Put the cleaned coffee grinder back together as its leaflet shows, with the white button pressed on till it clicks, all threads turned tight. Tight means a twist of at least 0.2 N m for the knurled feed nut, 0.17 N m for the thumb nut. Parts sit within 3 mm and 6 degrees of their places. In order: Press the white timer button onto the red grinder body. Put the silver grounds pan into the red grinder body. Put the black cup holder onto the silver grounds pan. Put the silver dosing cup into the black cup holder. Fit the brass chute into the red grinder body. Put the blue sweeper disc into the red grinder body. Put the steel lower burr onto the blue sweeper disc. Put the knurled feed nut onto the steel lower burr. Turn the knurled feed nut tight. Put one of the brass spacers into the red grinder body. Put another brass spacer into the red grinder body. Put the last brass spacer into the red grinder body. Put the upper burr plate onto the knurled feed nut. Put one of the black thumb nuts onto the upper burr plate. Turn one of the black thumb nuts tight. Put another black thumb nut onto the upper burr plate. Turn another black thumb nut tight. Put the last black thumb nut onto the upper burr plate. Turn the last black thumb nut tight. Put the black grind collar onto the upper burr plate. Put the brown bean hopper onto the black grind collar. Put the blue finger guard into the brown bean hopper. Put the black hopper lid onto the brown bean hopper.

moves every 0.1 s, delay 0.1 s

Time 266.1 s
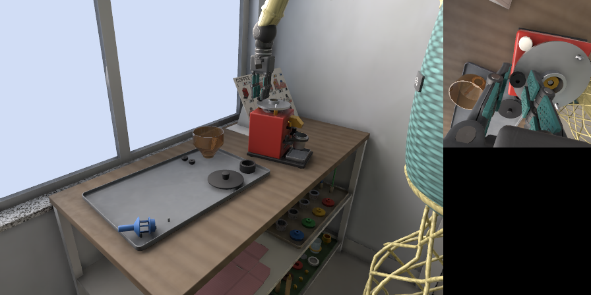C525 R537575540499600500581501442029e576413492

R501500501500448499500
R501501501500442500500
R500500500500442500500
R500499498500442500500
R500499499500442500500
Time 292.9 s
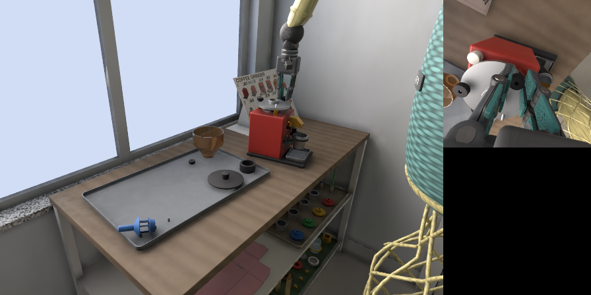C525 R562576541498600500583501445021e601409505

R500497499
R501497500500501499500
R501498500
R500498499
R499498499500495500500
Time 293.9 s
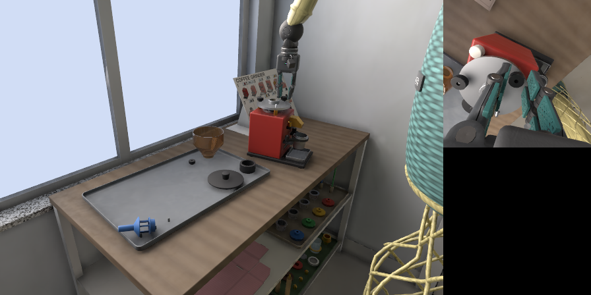C525 R562574541500600500597500476029e606410507

R499500499501442500500
R500499499501442500500e539515522
R500500499500442500500
R500500500500442500500
R500501500500443500500e538524521
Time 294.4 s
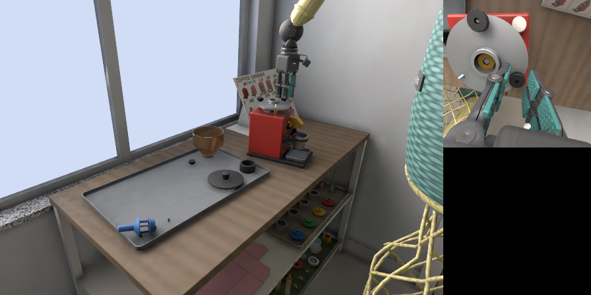C525 R562574541499600500564500577029e627417519

R499500499500444500500
R500500499500444500500e533525517
R500499499501445500500e530525515
R499500499501447500500
R499500499500447500500e523523512
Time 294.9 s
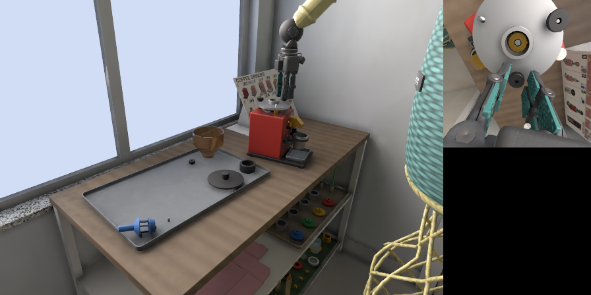C525 R562574541499600500462500593029e646431529

R499500499500447500500e523524511
R501500499500447500500e520522509
R500500499500447500500e517520508
R499499499500448500500e515519507
R499500499501449500500e513518506
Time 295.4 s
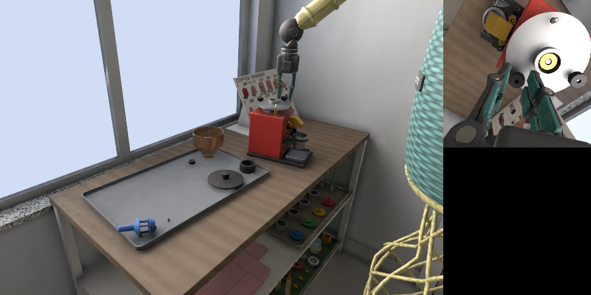C525 R562574541499600500404499526029e658443535

R500500499501449500500e512517505
R501501499500449500500
R500502499500450500500e509516505
R499502499500465500500
R499501499500485500500
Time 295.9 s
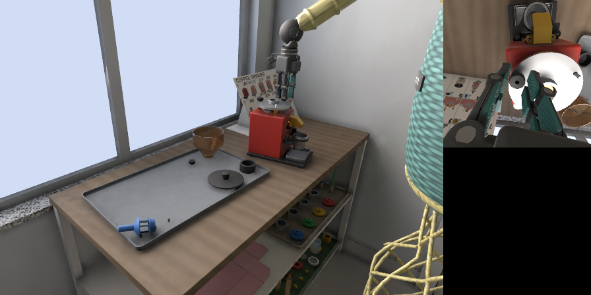C525 R562575541499600500431499428029e664453537

hold
hold
hold
hold
R501500499
hold
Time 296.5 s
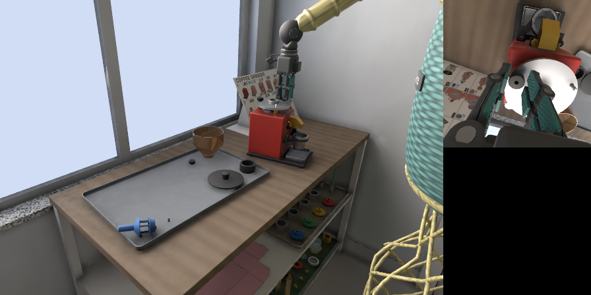C525 R562575541499600500441499419029e664454538

hold
R500499499500500500483
hold
hold
hold
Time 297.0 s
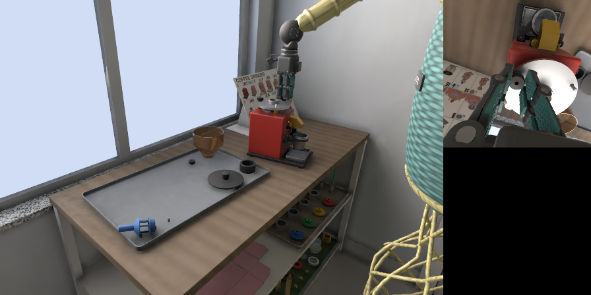C525 R562575541499600500441499419021e665454538

R500500499500501500500
R500500499500516500500e498497499
R500500499500536500500e494491498
R500500499500548500500e491488497
R500500499500551500500
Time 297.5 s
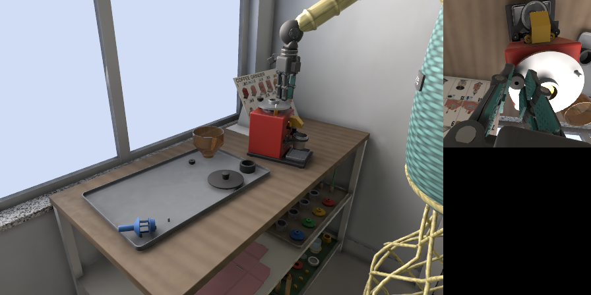C525 R562575541499600500416499445020e663452537

R500500499500551500500e488484495
R500500499500550499500
R500500499500550500500e486482494
R500500499500552500500
R501499499499553500500e482479491
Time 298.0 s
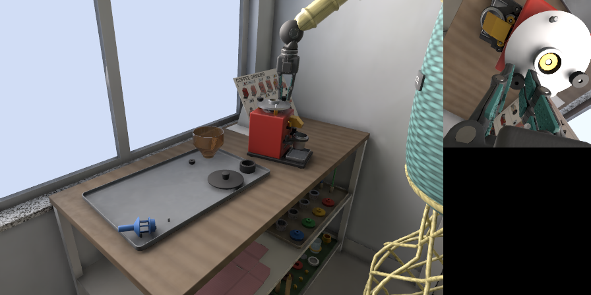C525 R562575541499600500408499539020e657443535

R500499499499553500500e481480491
R500499499500553499500e478479490
R500499499500553499500
R500499499500554499500e472476486
R501499499500556499500
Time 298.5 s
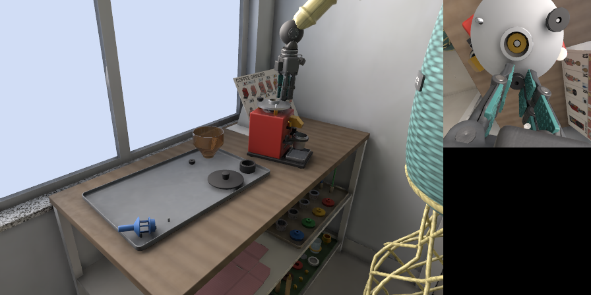C525 R562575541499600500484500599020e645431529

R501499499499558500500e465475482
R501499499500558500500e464476481
R501499499500558499500
R501499499499559499500
R501499499499559499500e460482477
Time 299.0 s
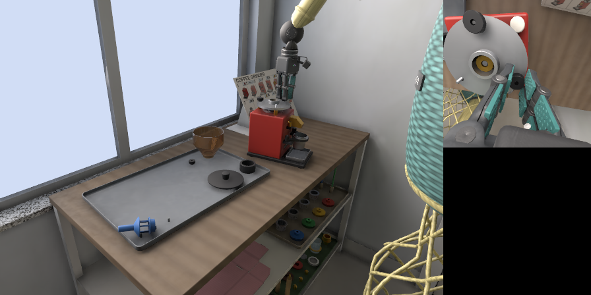C525 R562575541498600500581501558020e627418519

R501499499500558499500
R501499499500558499500e462487478
R501499499500558499500
R501499499499558499500
R501498499499549499510
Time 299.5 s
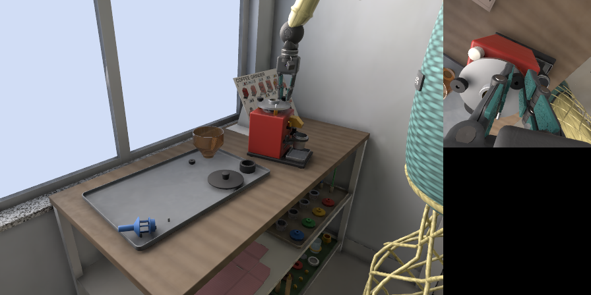C525 R562576541498600500588502452020e606410508

R501495499500527499509
R501494499500498499500e501497497
R500497499500468499500e519502510
R500500500500449499500
R500500501500442500500
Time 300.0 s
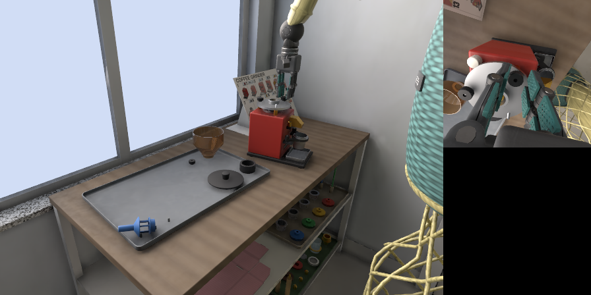C525 R562574540499600500587500451029e603409505

R500500500501441500500e537510522
R500500499501442500500
R500499499500442500500
R499500499500442500500
R499500500500442500500e540522522
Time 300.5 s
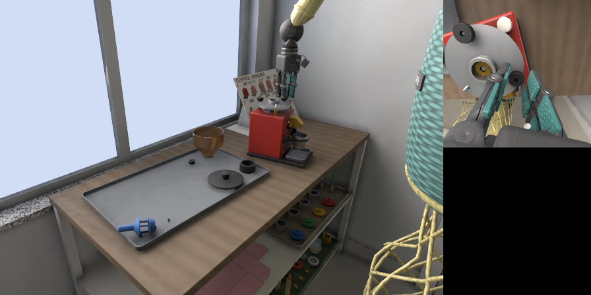C525 R562574541500600500582500557029e623415516

R500500500500442500500
R500500499500443500500e538526520
R500500499500444500500
R499500499500445500500e530525516
R499500499501446500500
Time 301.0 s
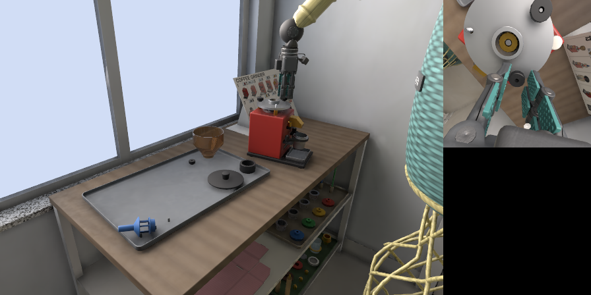C525 R562574541500600500487500599029e643428527

R500500499501447500500e523523512
R500500499500447500500
R500500499500447500500e520523509
R499500499500448500500
R499500499500449500500e515519507
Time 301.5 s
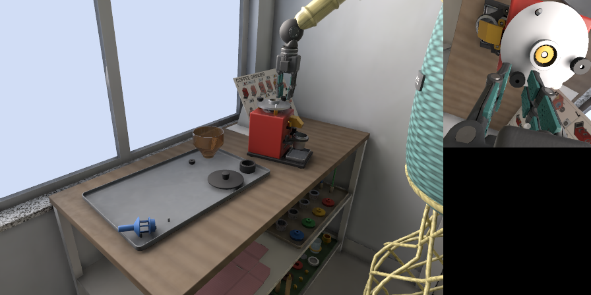C525 R562574541499600500408499540029e656441534

R499499499500449500500e515519507
R500500499500449500500e513519506
R501501499501450500500
R500502499501450500500e509515504
R499503499500452500500
